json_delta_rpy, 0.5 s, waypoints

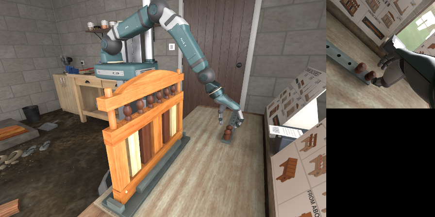R 44 661 883, 0 0 -100, 0 100 0, 40, tips 15 19 125, 22 74 125, 4 74 125. Base. Camera 750 740 1199, -81 -48 -34, -51 86 -2

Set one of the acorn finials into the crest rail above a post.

{"arm": {"position": {"x": -0.1, "y": 0.7, "z": -38.7}, "rotation": {"roll": 0.0, "pitch": 0.1, "yaw": 0.0}, "thumb": {"thumb_x": 0.1, "thumb_y": -0.2, "thumb_z": 0.0}, "middle": {"middle_x": -0.1, "middle_y": 0.6, "middle_z": -0.1}}}
